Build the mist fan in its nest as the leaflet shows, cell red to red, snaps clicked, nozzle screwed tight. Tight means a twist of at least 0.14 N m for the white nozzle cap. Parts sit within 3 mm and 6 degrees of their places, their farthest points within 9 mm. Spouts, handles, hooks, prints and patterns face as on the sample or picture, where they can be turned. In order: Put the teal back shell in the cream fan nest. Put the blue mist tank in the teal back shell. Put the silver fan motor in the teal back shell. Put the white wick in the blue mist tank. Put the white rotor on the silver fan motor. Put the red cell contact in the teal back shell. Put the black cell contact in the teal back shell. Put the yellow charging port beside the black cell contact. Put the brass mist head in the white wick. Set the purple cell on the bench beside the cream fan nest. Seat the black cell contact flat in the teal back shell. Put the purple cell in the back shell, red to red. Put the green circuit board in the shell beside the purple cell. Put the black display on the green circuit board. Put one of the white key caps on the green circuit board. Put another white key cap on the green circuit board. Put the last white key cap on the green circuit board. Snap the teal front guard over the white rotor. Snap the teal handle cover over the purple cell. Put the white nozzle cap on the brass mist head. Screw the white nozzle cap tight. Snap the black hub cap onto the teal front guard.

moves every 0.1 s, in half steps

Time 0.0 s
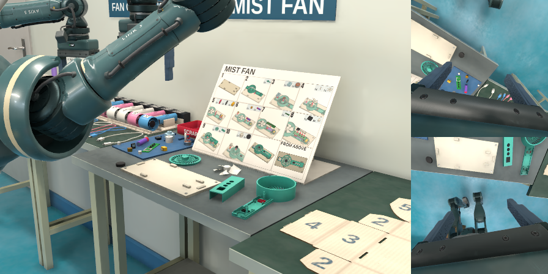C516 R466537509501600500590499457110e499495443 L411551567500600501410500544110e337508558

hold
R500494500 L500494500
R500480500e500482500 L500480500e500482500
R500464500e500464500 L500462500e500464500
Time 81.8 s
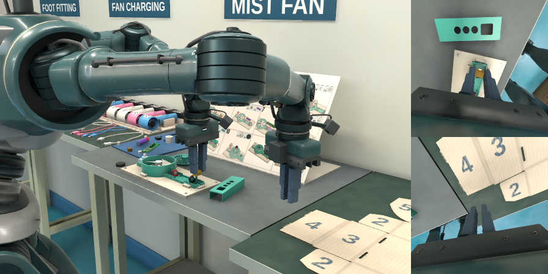C516 R541590456500600500552500415010e508517391 L495600523500600500429501430018e449520578

L500520500
L500528500
L500524500
L500518500
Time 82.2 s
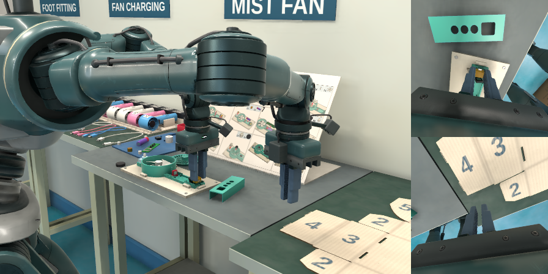C516 R541590456500600500552500415010e508517391 L495604523500600500429501430018e450522577

L500514500
L500512500
hold
hold
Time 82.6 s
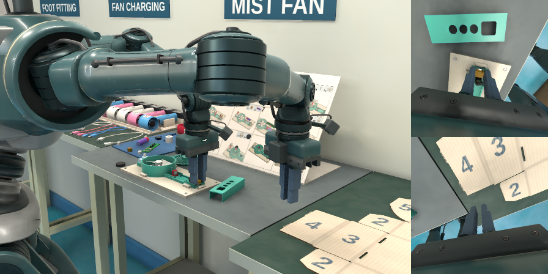C516 R541590456500600500552500415010e508517391 L495607523500600500429501430018e450524577

L500502500500500500510
L500502500500500500508
hold
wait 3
L498496500
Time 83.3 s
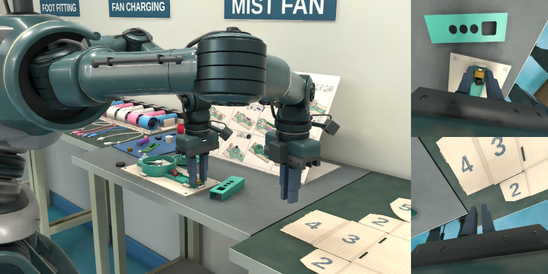C516 R541590456500600500552500415010e508517391 L495607524500600500429501430026e450524577

L496480502
L492464510
L475458537
L454460564
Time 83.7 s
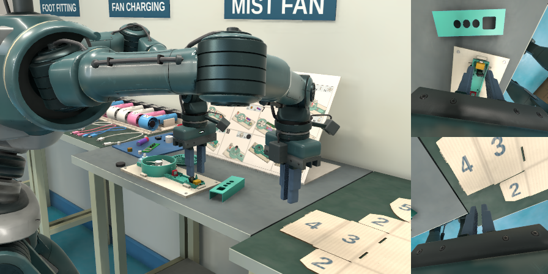C516 R541590456500600500552500415010e508517391 L492601527501600500428501430026e446520581

L443468580
L437478586
L433486590
L433492590e406486559
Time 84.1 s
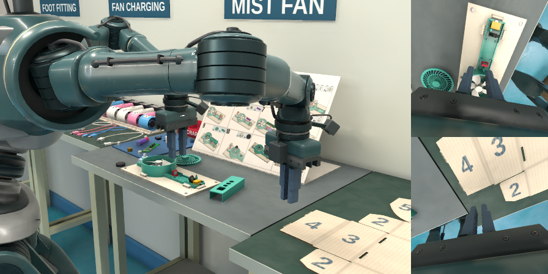C516 R541590456500600500552500415010e508517391 L478595545501600500429501430026e429515596

L435496588e406488549
L435498588
L433500590
L433502590
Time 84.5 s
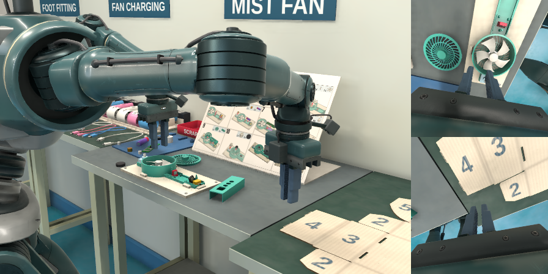C516 R541590456500600500552500415010e508517391 L464595565501600500429501430026e406515606

L433504592
L435506590
L435510590e394514504
L435514588e406516495
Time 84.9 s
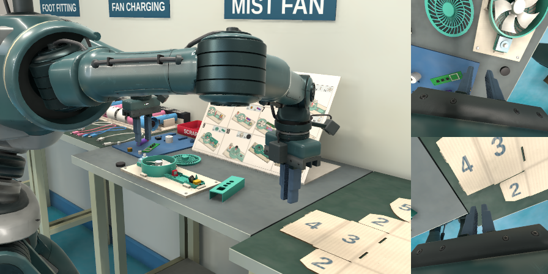C516 R541590456500600500552500415010e508517391 L450596584501600500428501430026e382518609

L439522584
L445532578
L460538555
L479534527
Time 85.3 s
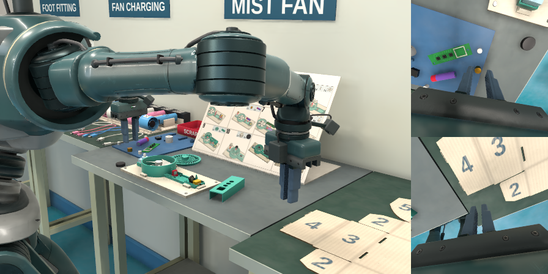C516 R541590456500600500552500415010e508517391 L438602600501600500429500430026e367523607

L494520510
hold
hold
hold
hold
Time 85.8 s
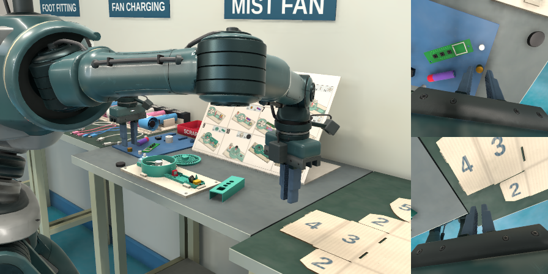C516 R541590456500600500552500415010e508517391 L437605601500600500429500430026e367524607

L500510500
L500518500
L500520500
L500516500
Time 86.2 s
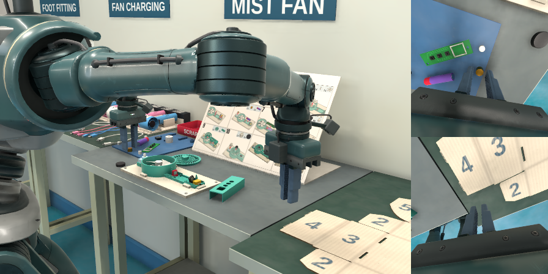C516 R541590456500600500552500415010e508517391 L437608601500600500429500430026e368524608

hold
L500502500
L500500500500500500486
hold
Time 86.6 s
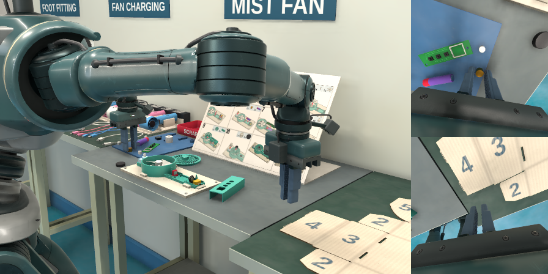C516 R541590456500600500552500415010e508517391 L437609601500600500429501430017e368524608

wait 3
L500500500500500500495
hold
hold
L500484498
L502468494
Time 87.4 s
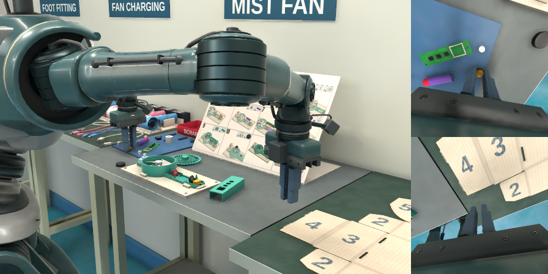C516 R541590456500600500552500415010e508517391 L437608601500600500429500430015e368524608

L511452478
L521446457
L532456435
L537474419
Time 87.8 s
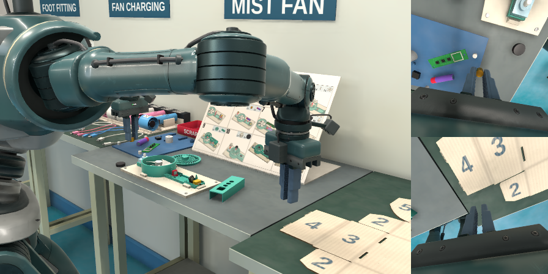C516 R541590456500600500552500415010e508517391 L441598593501600501429501430015e371522608

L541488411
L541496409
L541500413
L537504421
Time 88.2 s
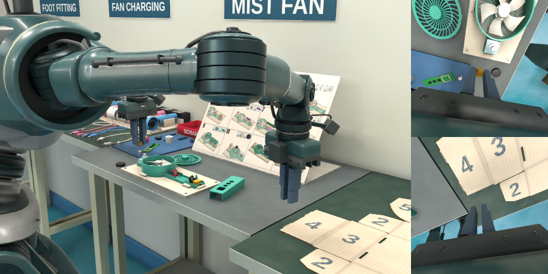C516 R541590456500600499552500415010e508517391 L450596573500600501429501430016e388519610

L528508441
L519508461
L509504482
hold
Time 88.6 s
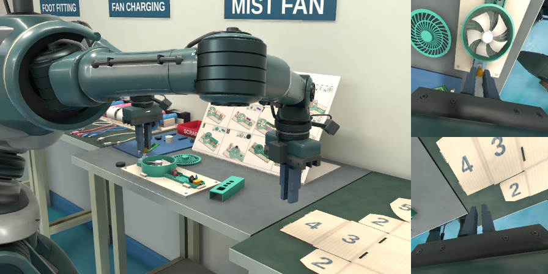C516 R541590456500600500552500415010e508517391 L455597564500600501429501430015e399519609

hold
hold
L500504500
L500506500
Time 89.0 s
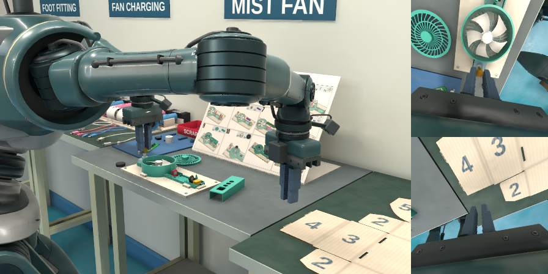C516 R541590456500600500552500415010e508517391 L455598564500600500429501430015e399520609

L500508502
L500510502
L500512500e504498500
L500510500
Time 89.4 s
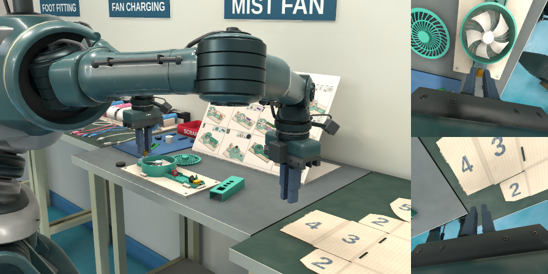C516 R541590456500600500552500415010e508517391 L455600564500600500429500430015e399520609

L500510500
L498510500
L500506500
hold
hold
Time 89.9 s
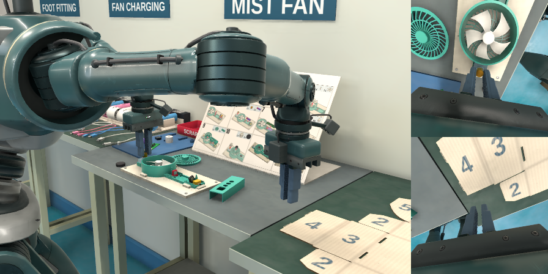C516 R541590456500600500552500415010e508517391 L455601564500600500429501430015e400520609

L500502500500500500510
L500502500500500500509
hold
hold
L500498500
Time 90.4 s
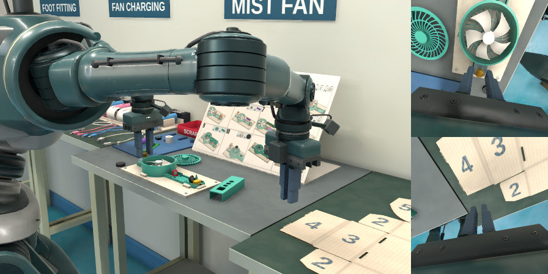C516 R541590456500600500552500415010e508517391 L455602564500600500428501430025e400521609

hold
L500490502500504500504
L498478508500508500500
L495472526500518500500
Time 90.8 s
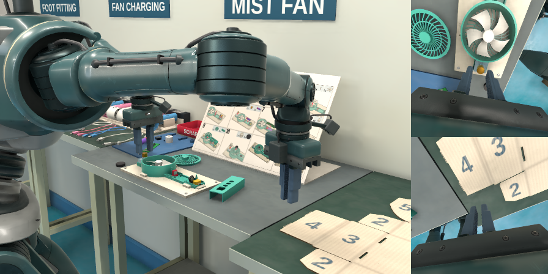C516 R541590456500600500552500415010e508517391 L454598566500600500425501433028e399520609

L492474550500530500500
L488482566500536500500
L488488572500538500500
L488494572500538500500
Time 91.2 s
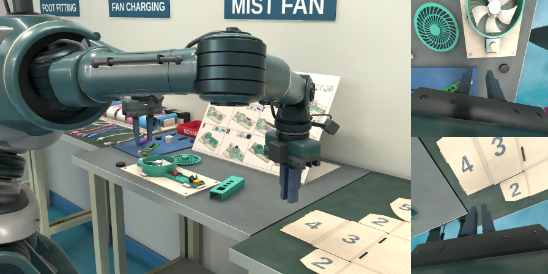C516 R541590456500600500552500415010e508517391 L452595580501600500411501455028e387519610

L488496574500538500500
L486498574500538500500e464500497
L486500574502540500500
L488502574502540500500
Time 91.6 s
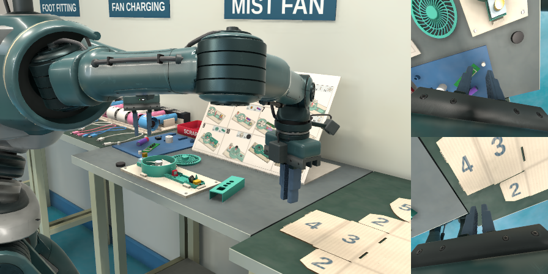C516 R541590456500600500552500415010e508517391 L449594596501600500401501483028e378520609

L488504572500538500500
L488506572500538500500
L488508572502540500500
L488514570502540500500
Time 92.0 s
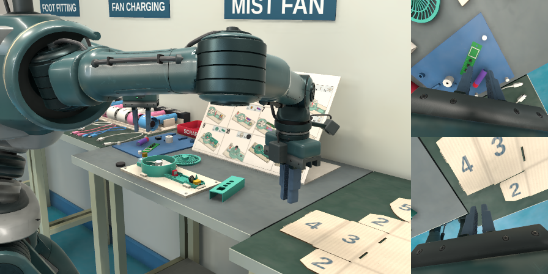C516 R541590456500600500552500415010e508517391 L447596612501600500401501512028e374521609

L488524568500538500500
L492532554500534500500
L495534532502528500500
L498526514502518500500
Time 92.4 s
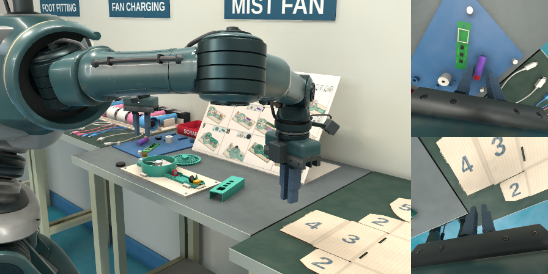C516 R541590456500600500552500415010e508517391 L445602621501600500405501533028e374523609

L500512506
hold
L500500498
hold
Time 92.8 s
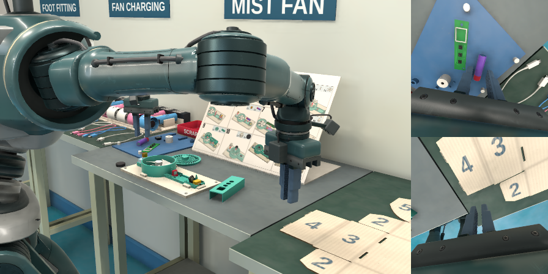C516 R541590456500600500552500415010e508517391 L445603622501600500407501536028e375523609

L500506500
L500520500
L500526500
L500524500e510498500
